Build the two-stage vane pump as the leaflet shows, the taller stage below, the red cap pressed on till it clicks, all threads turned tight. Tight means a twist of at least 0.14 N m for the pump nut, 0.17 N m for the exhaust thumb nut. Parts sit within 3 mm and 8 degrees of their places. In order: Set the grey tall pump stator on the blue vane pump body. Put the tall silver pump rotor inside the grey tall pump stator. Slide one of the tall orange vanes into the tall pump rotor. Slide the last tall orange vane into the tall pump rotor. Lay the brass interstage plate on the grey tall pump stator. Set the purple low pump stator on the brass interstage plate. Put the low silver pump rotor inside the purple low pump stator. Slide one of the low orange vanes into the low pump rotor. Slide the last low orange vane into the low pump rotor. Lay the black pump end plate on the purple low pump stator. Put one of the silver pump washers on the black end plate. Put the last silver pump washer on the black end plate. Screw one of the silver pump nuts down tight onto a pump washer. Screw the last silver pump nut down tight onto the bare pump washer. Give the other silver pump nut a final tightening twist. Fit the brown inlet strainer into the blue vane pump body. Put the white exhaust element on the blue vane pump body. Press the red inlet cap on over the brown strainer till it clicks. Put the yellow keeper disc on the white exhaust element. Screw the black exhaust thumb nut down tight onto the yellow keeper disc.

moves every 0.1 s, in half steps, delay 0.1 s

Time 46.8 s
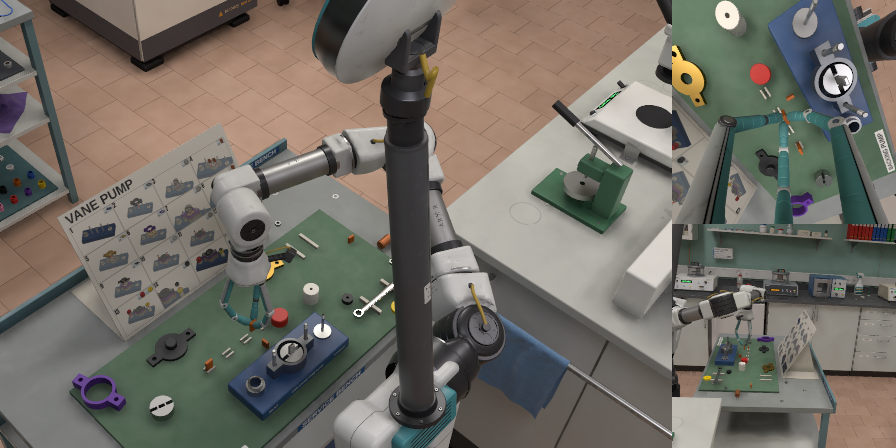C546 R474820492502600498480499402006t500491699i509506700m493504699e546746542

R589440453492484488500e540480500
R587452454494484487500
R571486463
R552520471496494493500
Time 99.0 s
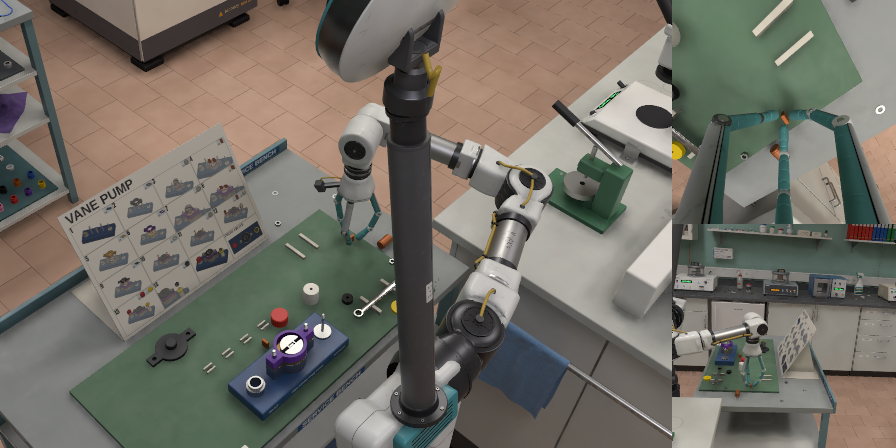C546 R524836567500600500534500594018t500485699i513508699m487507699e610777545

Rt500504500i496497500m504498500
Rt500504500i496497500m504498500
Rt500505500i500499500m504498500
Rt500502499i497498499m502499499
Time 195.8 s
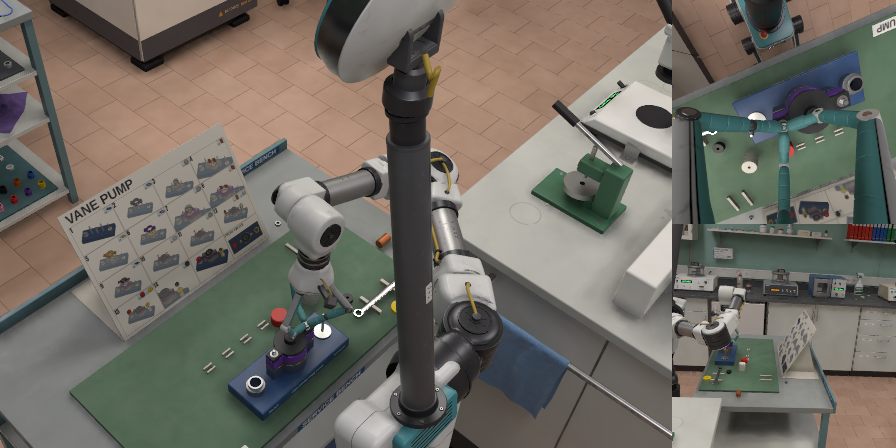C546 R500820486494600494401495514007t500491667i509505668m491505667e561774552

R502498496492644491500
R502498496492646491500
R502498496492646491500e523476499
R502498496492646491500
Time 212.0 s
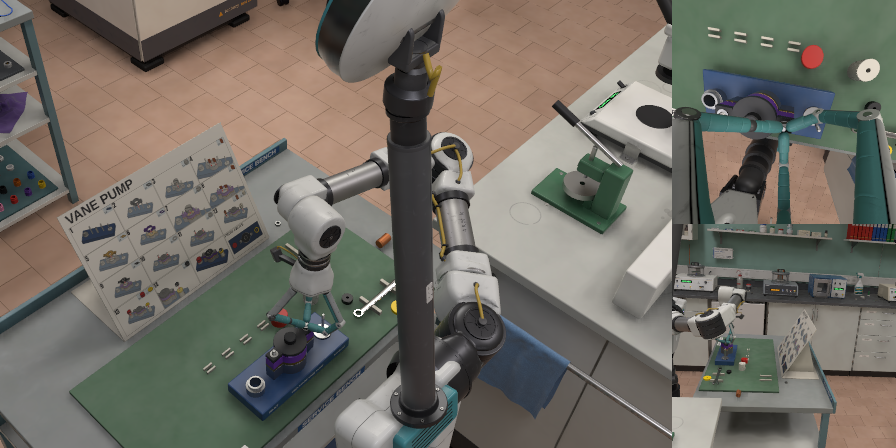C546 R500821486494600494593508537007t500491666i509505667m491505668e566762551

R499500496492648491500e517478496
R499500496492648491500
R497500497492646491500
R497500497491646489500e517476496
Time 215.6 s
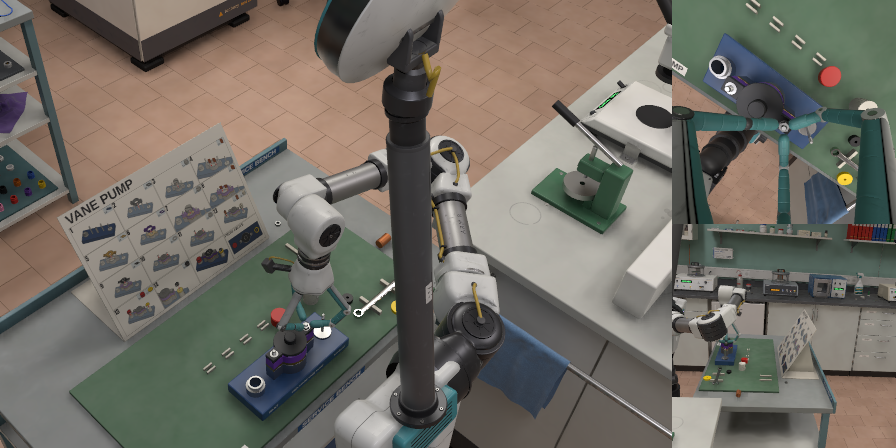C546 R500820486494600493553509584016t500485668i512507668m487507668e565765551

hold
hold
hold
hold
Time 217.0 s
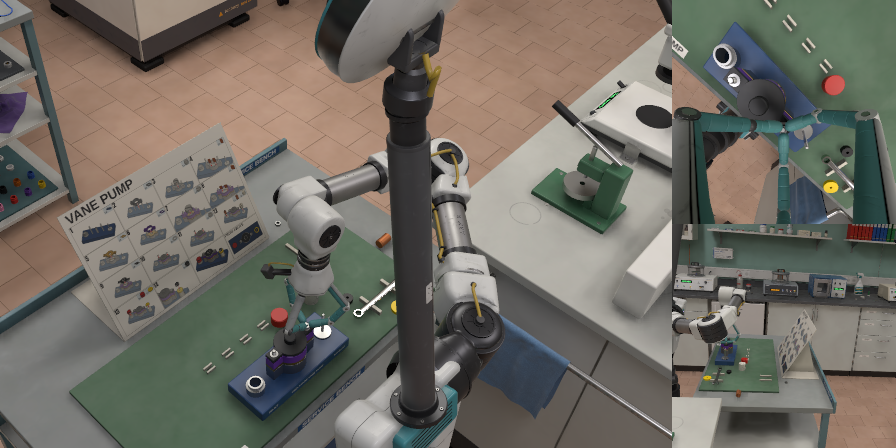C546 R499821486494600494545508589007t500491667i508504668m490505668e565767551

R499500496496564495500t500504498i493497496m508496496e513492500
R499500496496572495500t500505497i492496495m508495495
R499500496496574495500i491496495m509494495
R499500496496574495500t500506496i490495494m510494494
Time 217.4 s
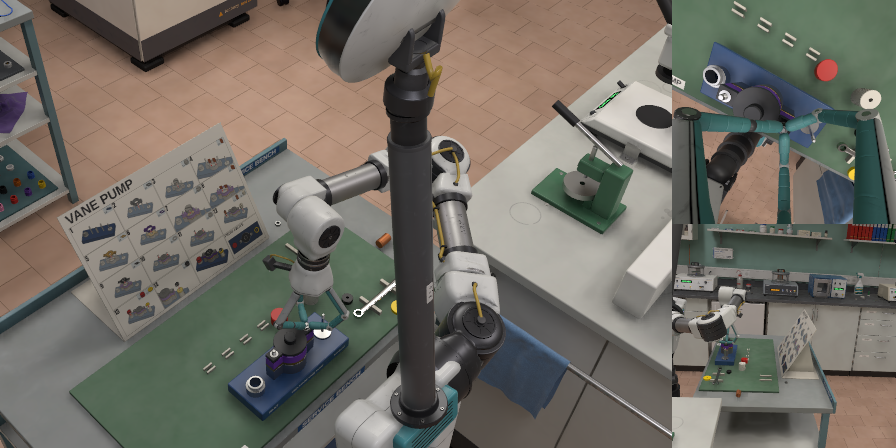C546 R500821486495600493572508569007t500491666i509504668m490506667e565765551

R499500496497566497500i489495494m510493494
R499498496497556497500t500507496i489494493m511493493e516490500
R499498496497548497500
R499498496497546497500t500508495i487493492m513492492
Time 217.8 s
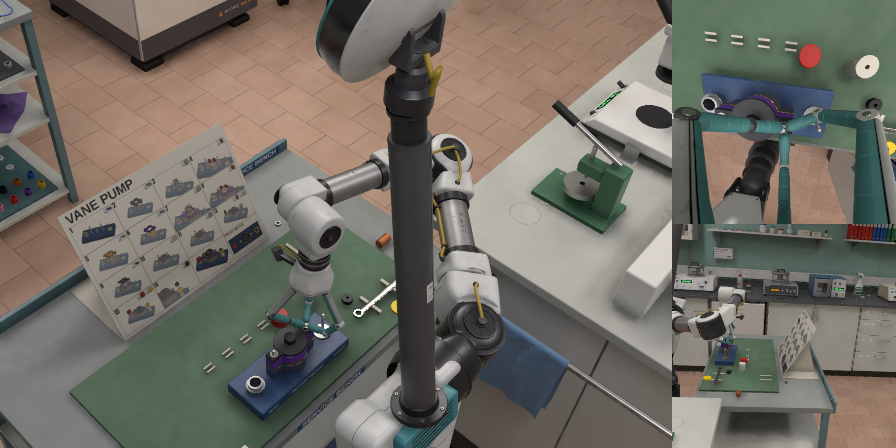C546 R500821486494600494592508539008t500491666i509504667m490506667e566763551

R497498497497546497500
R497498497497542497500t500507496i489495494m510493494
R497498497499530498500t500502499i496498498m504497498
Rt500499500i500500501m499500500
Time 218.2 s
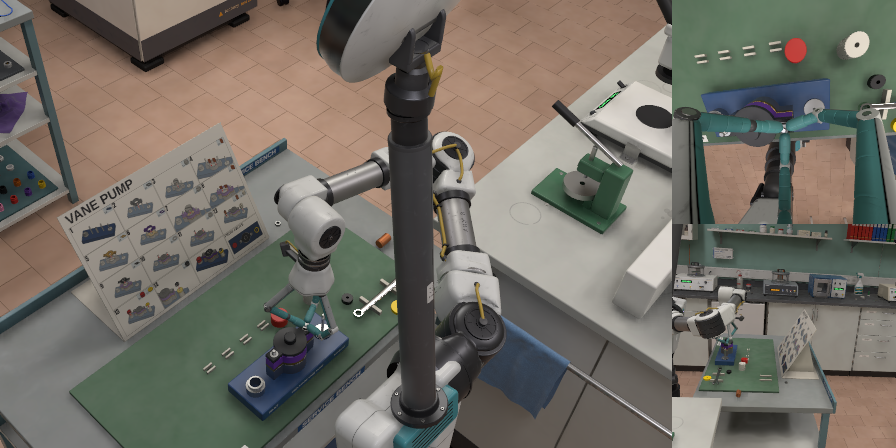C546 R500821486494600493598507516008t500492666i509504668m491507668e567762551

Rt500498500i501501500
R499500496t500497500i502501500m498500500
Rt500497500i502501500m498501500
Ri502501500m497501500
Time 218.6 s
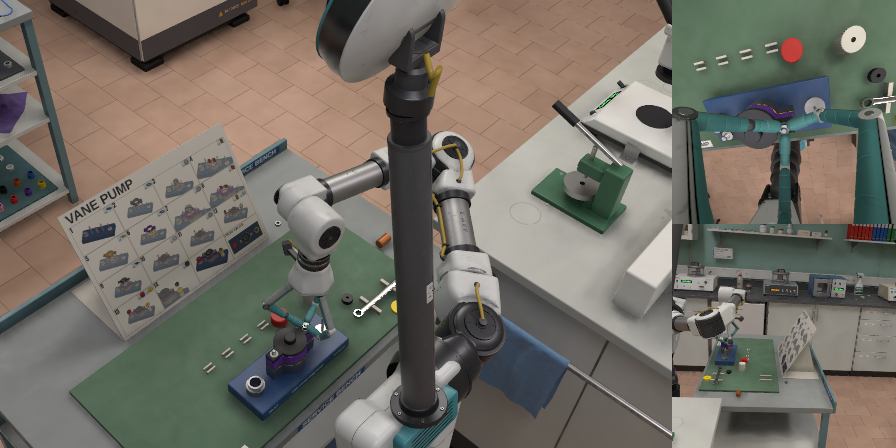C546 R499821486494600493599507511012t500489666i511505668m489508668e567761551

Ri502501500m499500500
Rt500499501i501501500
R500498497502494499500t500498501
R500500497502486499500t500501501i497499499m502498499
Rt500504501i495498500m504497500
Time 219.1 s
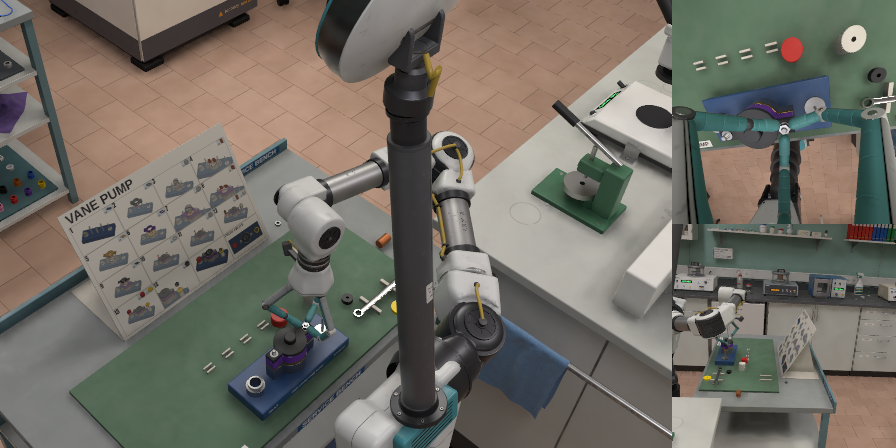C546 R499821486494600494599507512016t500487667i513506668m487508668e567761551

R500500497501492502500i495498500m504497500
R500498497t500501500i499500500m499500500
Rt500508494i490494493m510494493
Rt500517487i480489484m520489485
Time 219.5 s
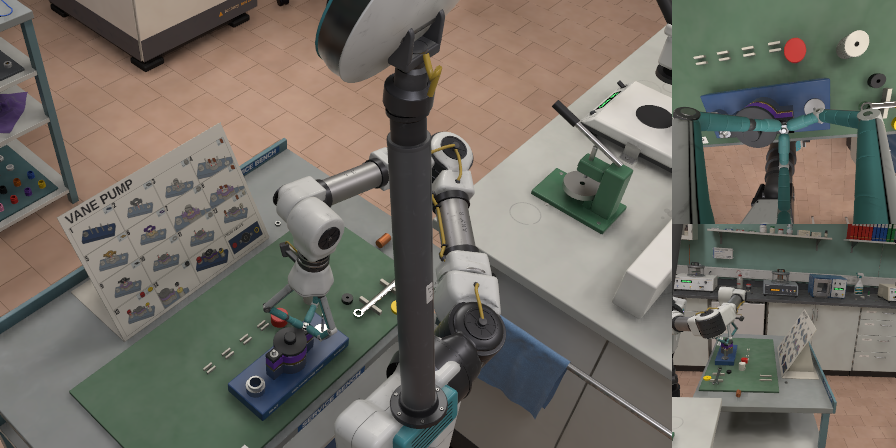C546 R499821486494600494598507518010t500489668i510505668m489506668e566762551

Rt500521484i473484478m527484479
R499498496500502500500
R500498497500504500500
R499496496499512498500i475484479m528486479
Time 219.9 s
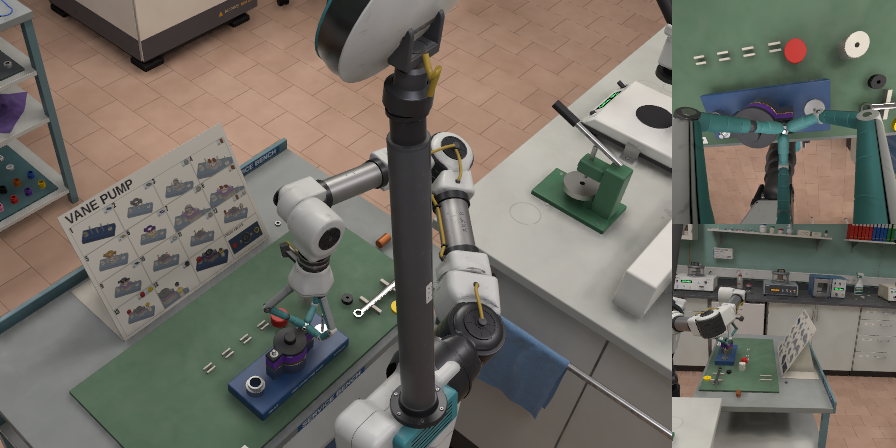C546 R499822486494600494598507518007t500493665i508506667m489505667e566762551

R499496496499520498500
R499496496499524498500
R499496496499526498500
R499496496499528498500
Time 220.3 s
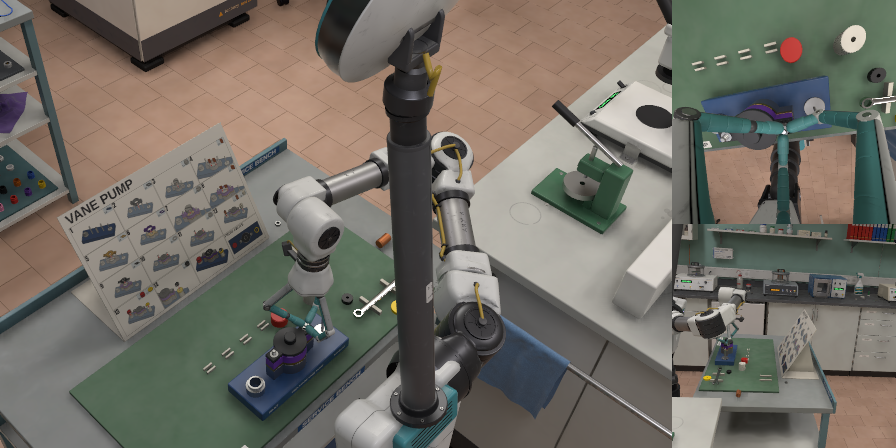C546 R499822486494600494599506510007t500493664i508506667m489505667e566762551

R499496496499528498500e512490498
R499496496499528498500
R499496496499528498500
R499496496499528498500
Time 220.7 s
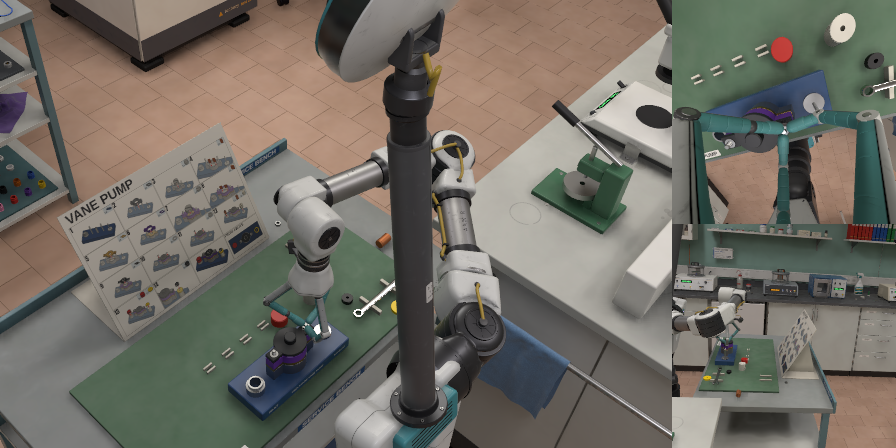C546 R499822486494600494600505495007t500493664i508506667m489505667e567760550

R499496496499530498500
R499496496499530498500t500519487i475483479m529486479
R499496496499528498500
R499496496499528498500
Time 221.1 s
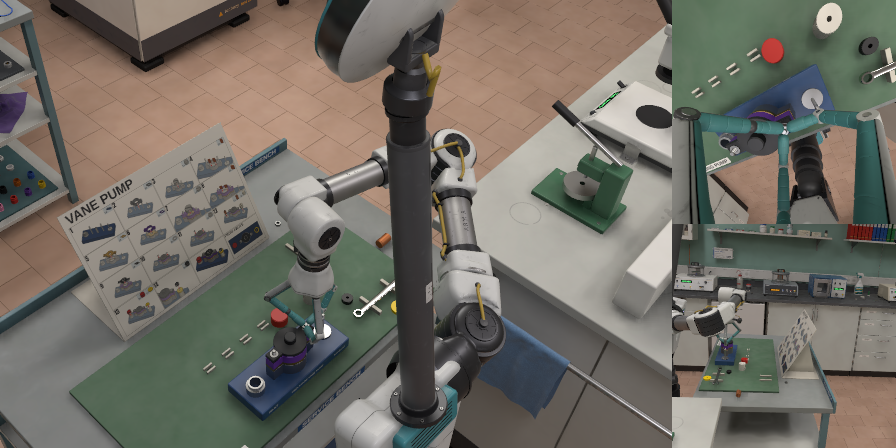C546 R499822486494600494598504480007t500493664i509506667m489506667e567759550

R499496496499528498500
R499498496499528498500
R499498496499528498500
R500498497499528498500
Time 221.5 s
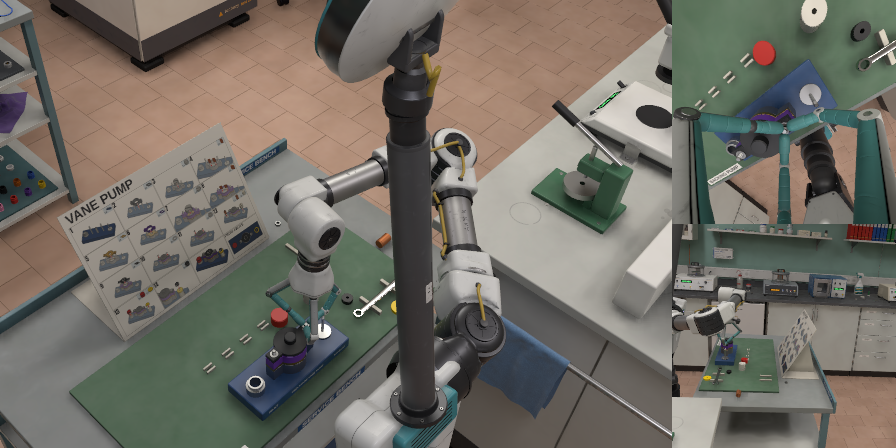C546 R499822486494600494593503464008t500493665i510505667m490507667e568759550

R500498497499528498500
R500498497497528497500
R500498497497528497500
R500498497499528498500
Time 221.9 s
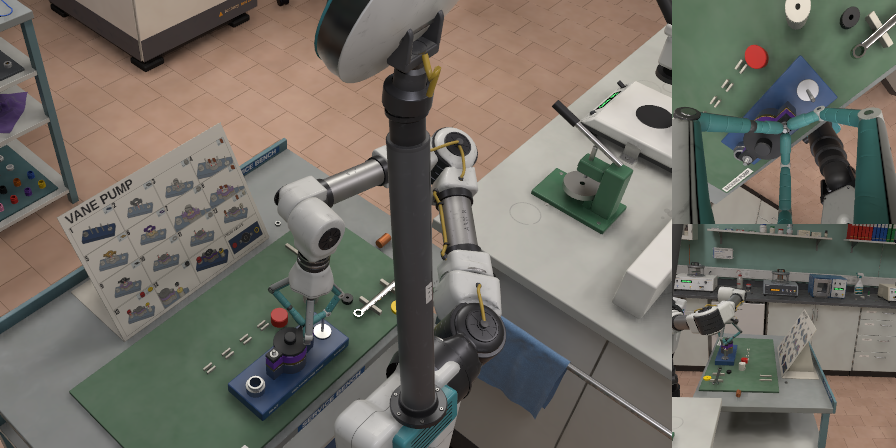C546 R499822486494600494588502452009t500492665i512505667m491508667e568758550

R500498497499528498500t500519487i470485478m525483479
R502498499499528498500
R502498499499528498500i468491479m524481479
hold
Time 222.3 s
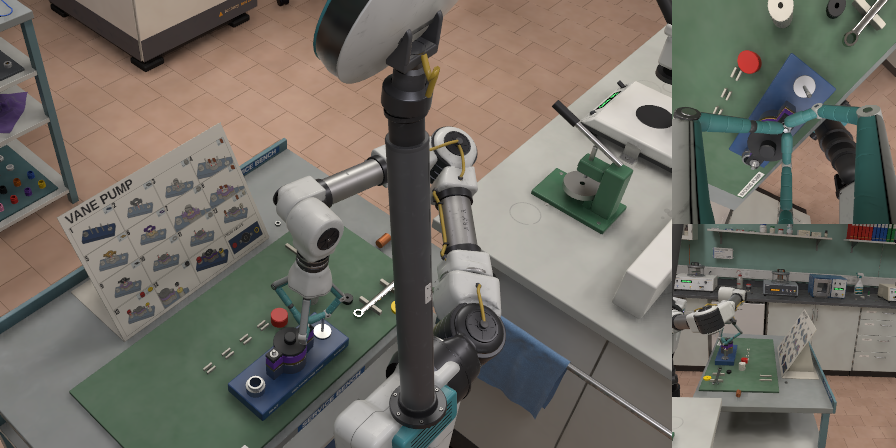C546 R499822485494600494579501439009t500493665i513500667m493509667e568758550

Ri468493479m523479478
hold
Ri467494479m523478478
hold
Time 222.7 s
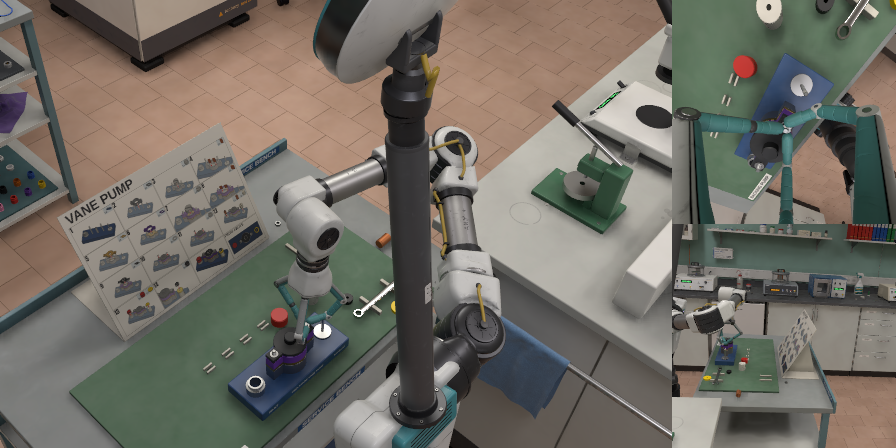C546 R499822486494600494574500433009t500493664i512500667m492510667e568757550

Ri467496479m523477478
Rt500510494i483495491m513488490
Rt500499500i499500500m501500500
Ri501500500m500500501
Rt500498500i502501500m499501500
Rt500497500i503502500m498501500
Rm498502500
Rm498501500
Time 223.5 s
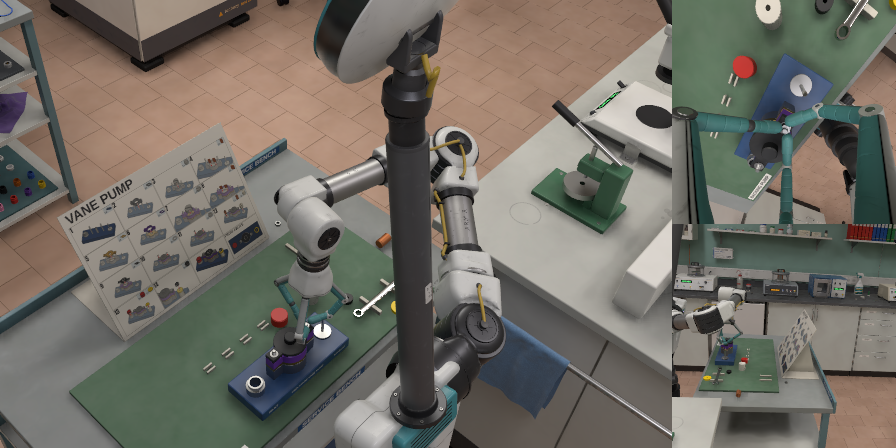C546 R499822486494600494574500433013t500490664i515501667m491511667e568757550

Rt500498501i500503500m498499500
R500496497501478502500t500497502i498505500m498497500e508502501
R500492497504438505500t500497502
R500490497505402506500t500498502i499503501m499498500
R500490497506378508500e500524506
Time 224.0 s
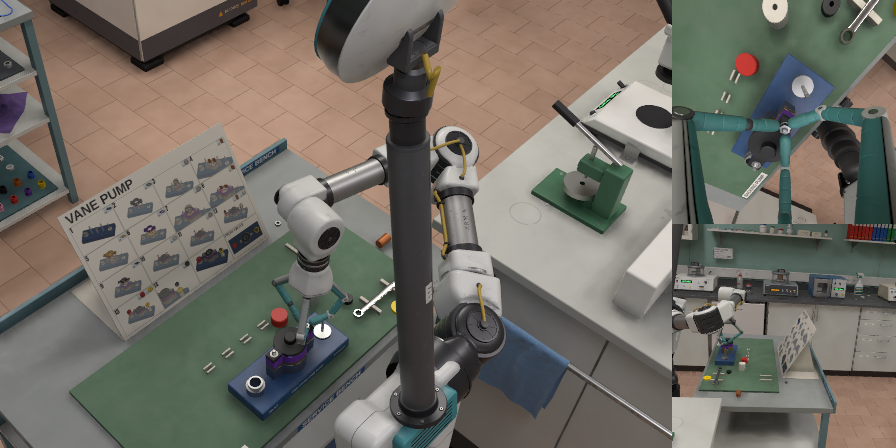C546 R499821486494600494581501442016t500486666i513505667m488509667e568757550

R500492497508370509500e495526504
R500494497508366509500e495526504
R500494497508388506500
R500496497504428505500
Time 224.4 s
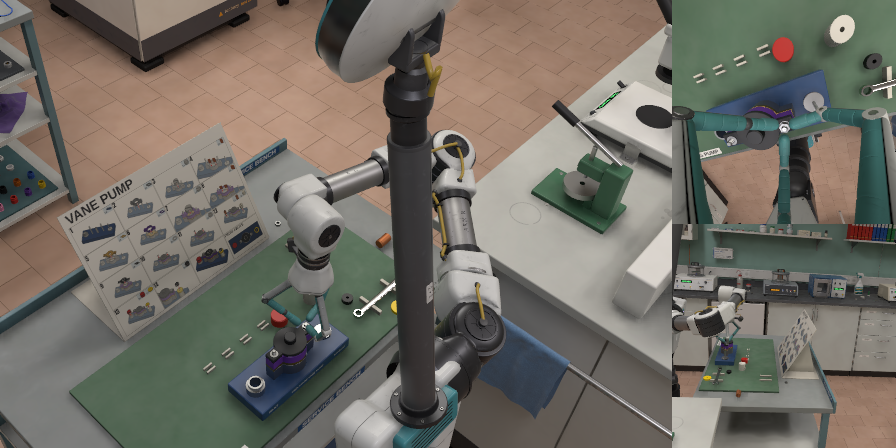C546 R499820486494600494600506507017t500485668i513507668m487508667e567761550

hold
hold
hold
hold
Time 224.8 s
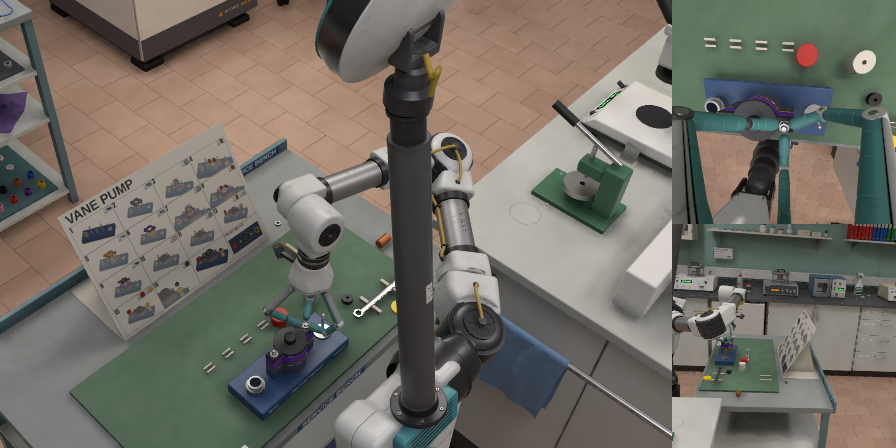C546 R499820486494600493592508537017t500485668i513507668m487508667e566762551

R500500497499524498500
R500504497497548497500
R500506497498568494500e510492499
R500508497498572494500t500503500i497499500m502498500
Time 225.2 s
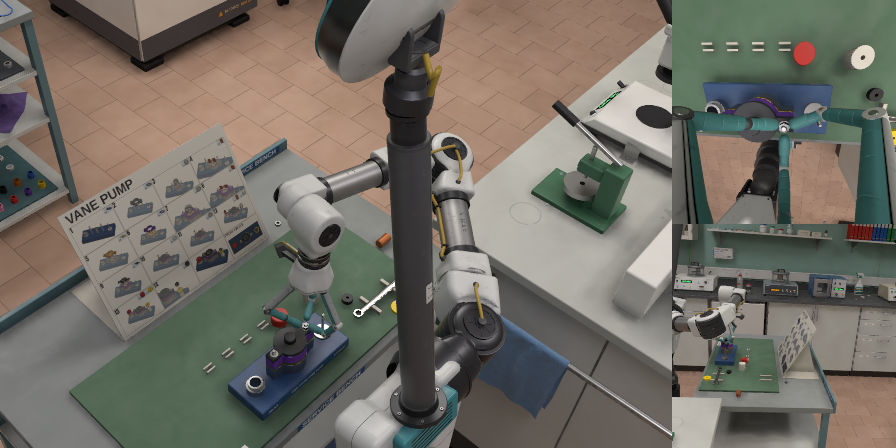C546 R499820486494600493596508528017t500485668i513507668m487508667e566762551

R500504497497554497500t500505500i495498500m504497500
R500502497499532498500t500505500i495498500m504497500
Rt500505500i495497500m500501500
Rt500504497i495497496m505497497
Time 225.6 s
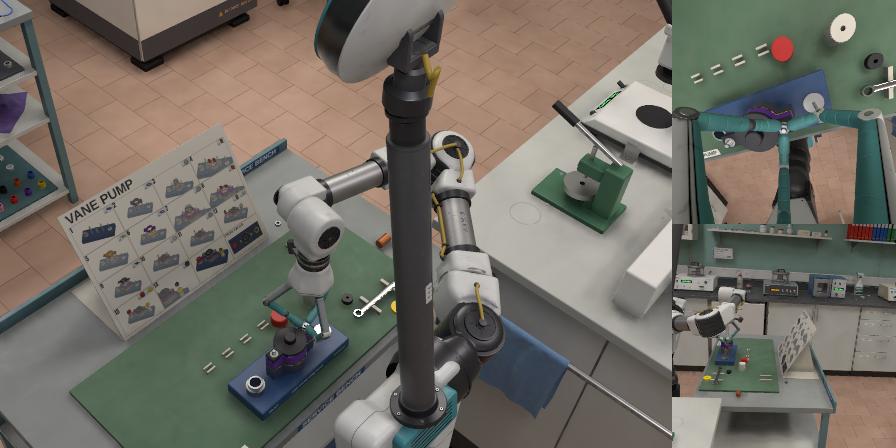C546 R500821486494600494600505496010t500490668i510505668m490506668e567761550

hold
Rt500502498m506496497
R499500496500500500500m505497498
R499500496500504500500t500502499m506497497
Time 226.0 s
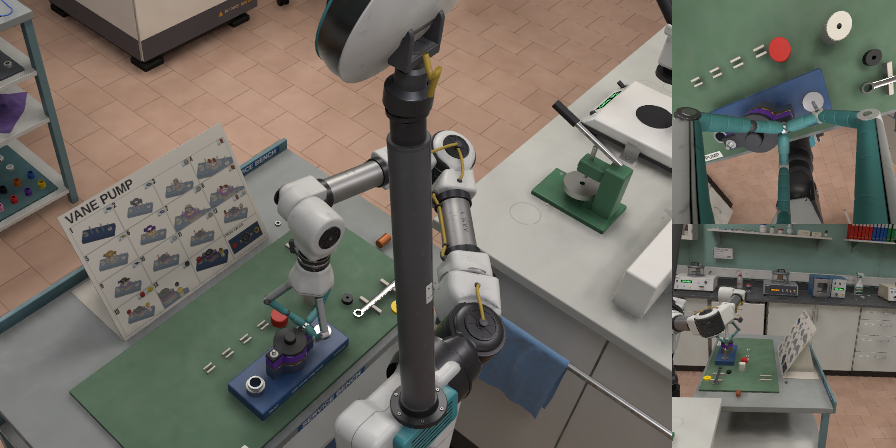C546 R500821486494600494600505494007t500492666i509505667m490506667e567761550

R499500496500512500500t500503499i494497497
R499500496499518498500t500503498m507496496
R499500496499524498500t500504498i493496496m508496496
R497500497499526498500i492496496m508495496
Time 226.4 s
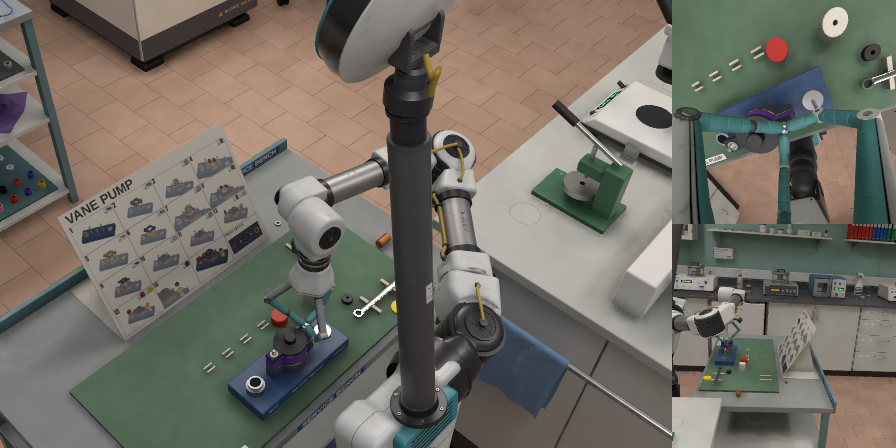C546 R500821486494600494599505487007t500492665i509504667m490506667e567761550

R499498498499526498500t500505497i490496495m509494495
R499500498499528498500
R499500498499528498500t500507496i488496494m510492494
R497500497499528498500e510494499
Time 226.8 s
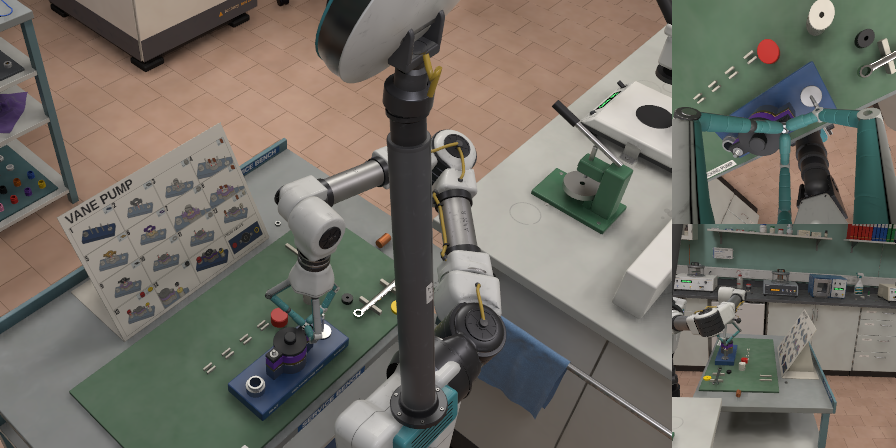C546 R500821486494600494596504473008t500492665i510504667m490507667e567760550

R497500497499528498500t500508496i486495493m511490493
R499500498497528497500
R499500498497528497500t500509494i484495491m512488491
R499500498499528498500
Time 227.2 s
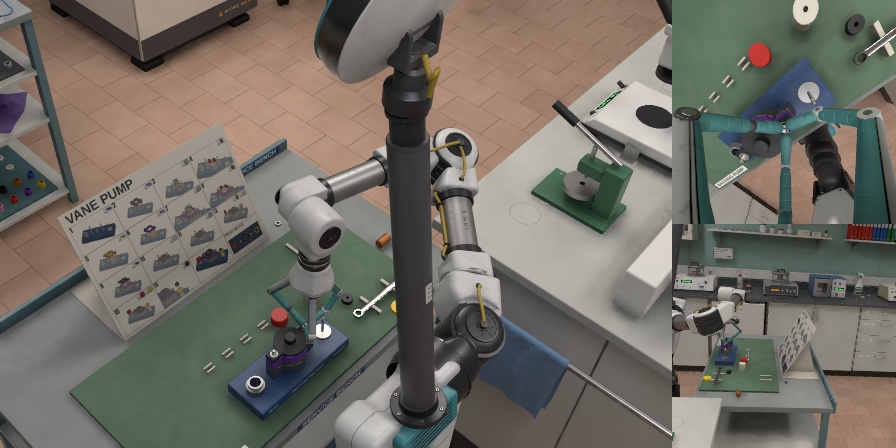C546 R500821486494600493591503459008t500492666i511503667m491508667e568759550

R500500497500528497500t500510494i482495491m513486490
R499500496500528497500
R499500496499528498500t500512493i480496490m514484489
R499500498499528498500t500512492i479496488m514483488
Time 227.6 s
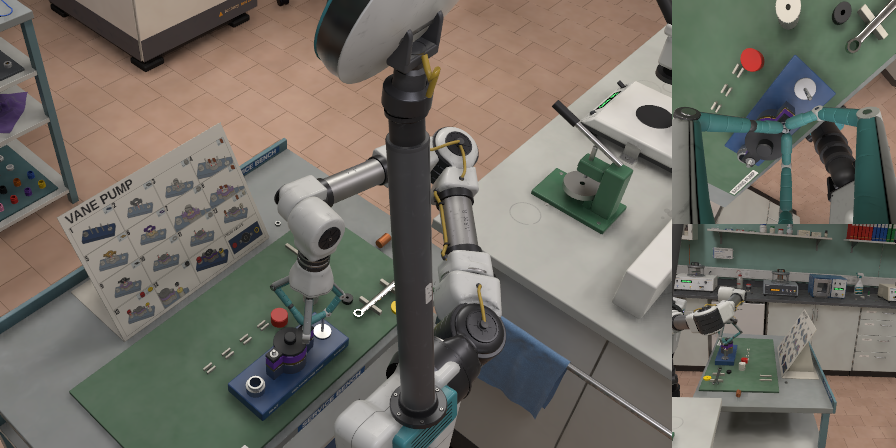C546 R500821486494600494584501445009t500492665i511502667m492509667e568758550

R499500498499528498500
R499500496499526498500t500513492i477496488m515481487
R499500496499520498500t500514491i477497487m515480486
Ri476497486m515479485
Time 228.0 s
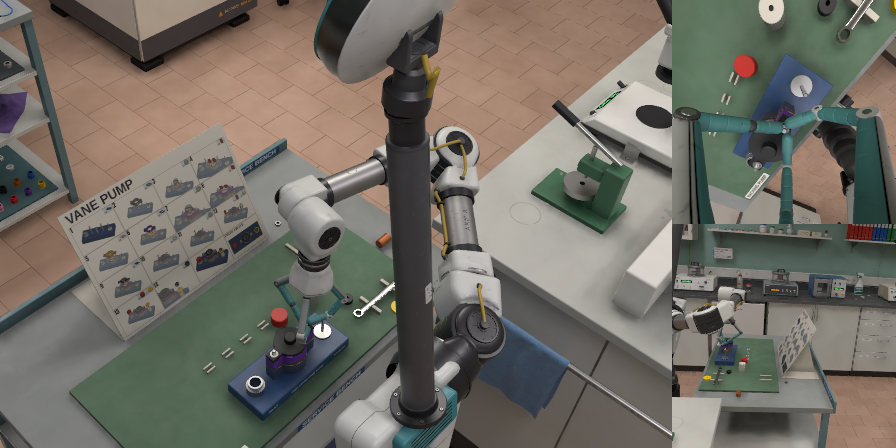C546 R500821486494600494575500434009t500492665i511502667m492510667e568757550

Rt500515491i475497486m516478485
Rt500515490i474497485m516477484
Ri473497484m516476483
Rt500516489i472497484m517475482
Rt500508495i486497493m511489492
Rt500500501i500500501m501500500
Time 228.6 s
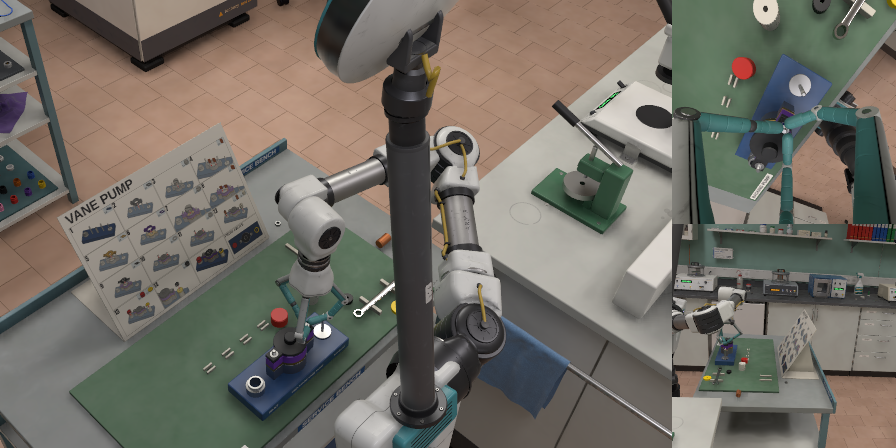C546 R500821486494600494573500431009t500492665i511501667m492510667e568757550

Rt500499500i501500500m499500500
Rt500498500i501501500m498501500
Rt500497500i502502500m497501500
Rt500497500i502502500
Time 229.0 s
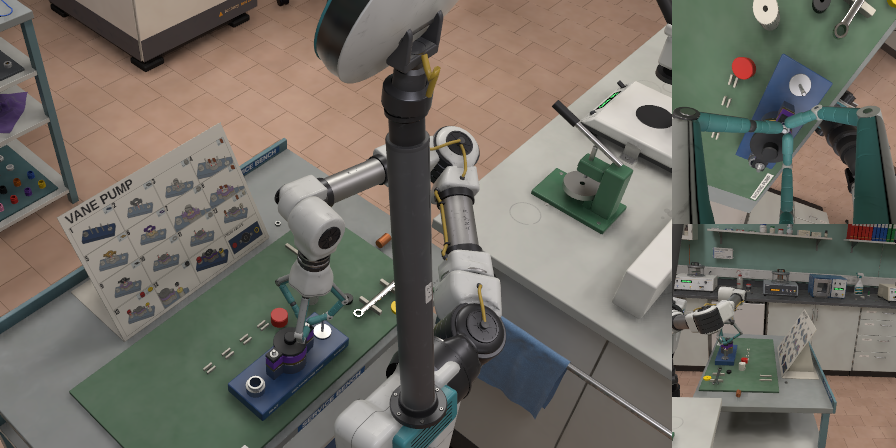C546 R499821486494600494572500431011t500491665i512501667m491511667e568757550

R500498497t500498500
Rt500498501i501502500m499499500
R500494497500494500500t500498502i500503500m499497500
R500488497501486502500t500498502i499503500m499497500
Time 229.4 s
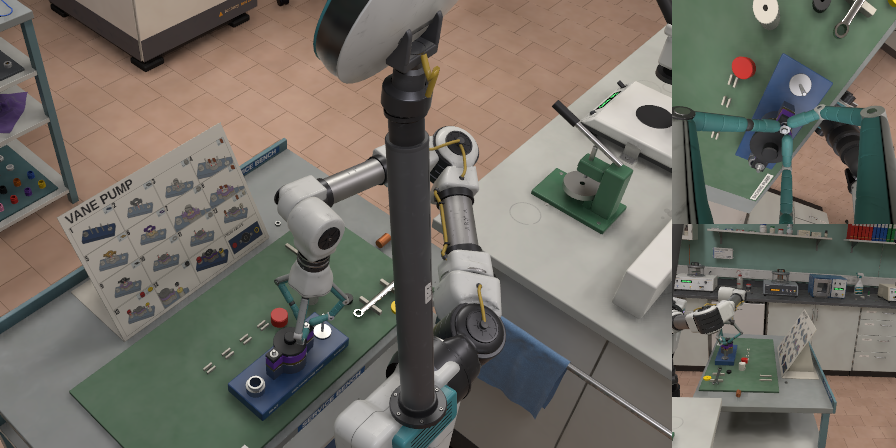C546 R499822486494600494573500431016t500487666i514504668m489511667e568757550

R500486497501482502500i499502500m499497500
hold
Rt500499500
Ri500501500
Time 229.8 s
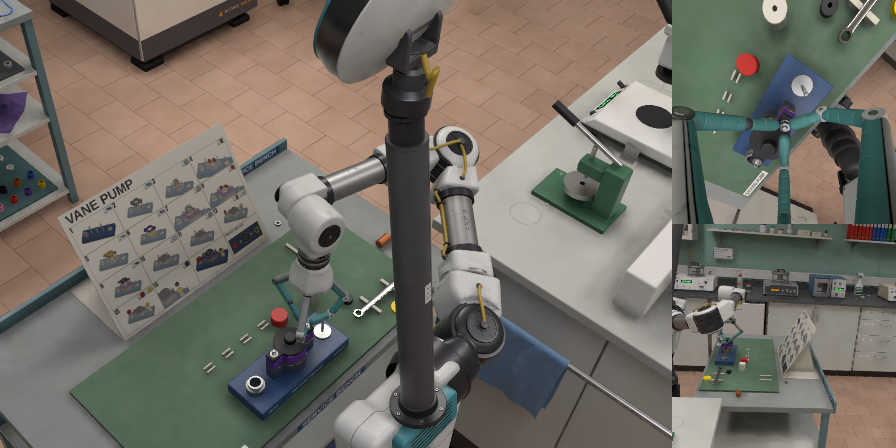C546 R499820486494600494578501437016t500486667i513507668m487508667e568757550

hold
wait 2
R500498497500494500500
R500496497501468502500e508502501
R500492497504436505500
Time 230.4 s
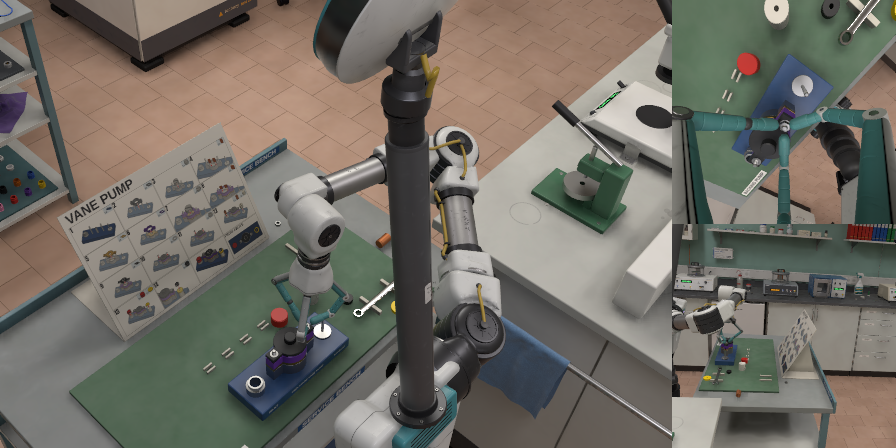C546 R499820486494600493579501439017t500485667i513508668m487507667e568757550

R500492497505412506500
R500496497506406508500
R500502497507424505500
R500504497505448503500
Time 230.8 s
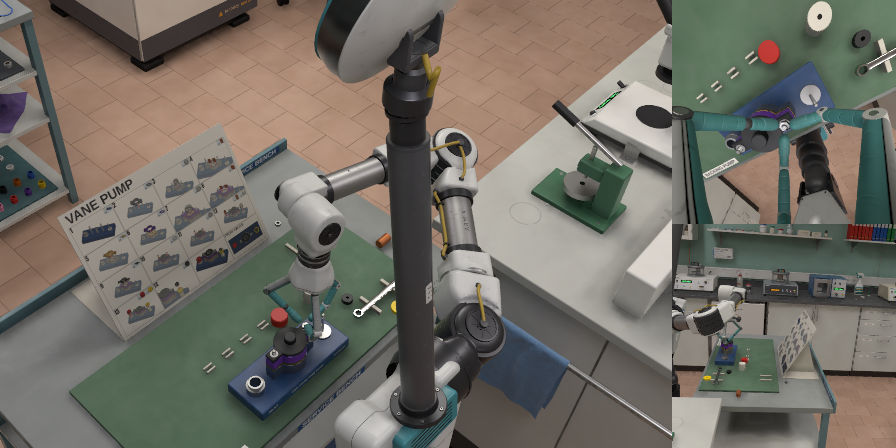C546 R499819486494600493598505480017t500485667i513508668m487507667e568759550

R500502497503472500500
hold
hold
hold
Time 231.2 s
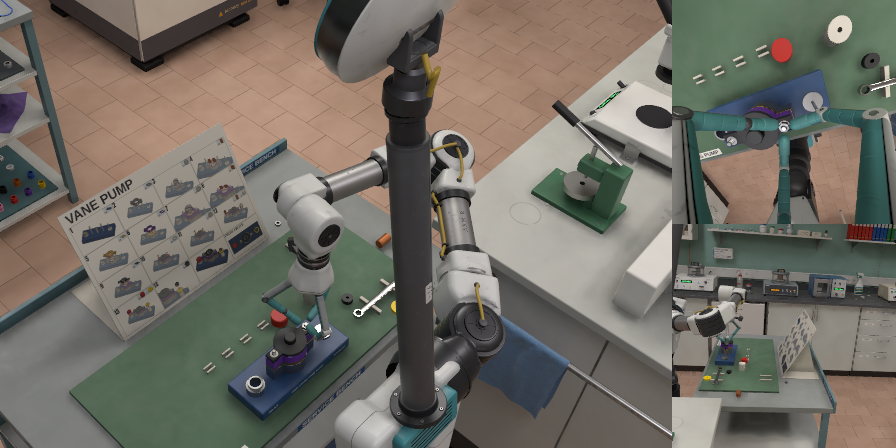C546 R500820486495600494600505497017t500485667i513508668m487507667e567760550

hold
R500504497500512500500
R500510497499524498500t500502500i497499500m502498500
R500510497499524498500t500505500i496497500m504497500
Ri496497500m504498500
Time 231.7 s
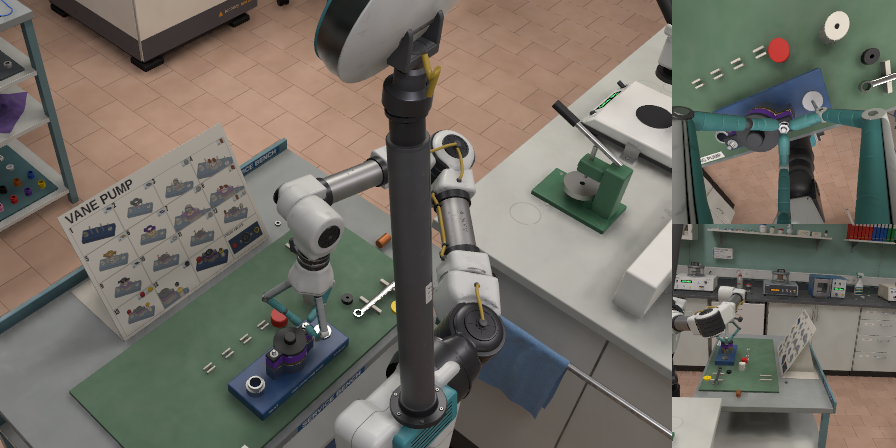C546 R500821486495600494599505490014t500487667i511507668m489506667e567760550

Rt500505500i496497500m500501500
Rt500505500i499500500
Rt500503498i495497497m505497498
Ri495497496m506496497
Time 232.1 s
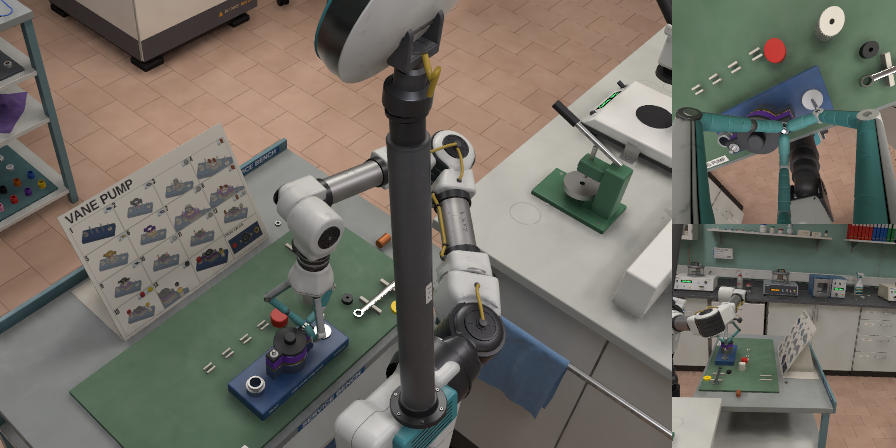C546 R499821486494600494599505485008t500492667i509505668m489507667e567761550

R502500496500502500500
R499500496500504500500i495498497m505497498
R499500496500512500500t500502499
R499500496499518498500i494498497m506497497
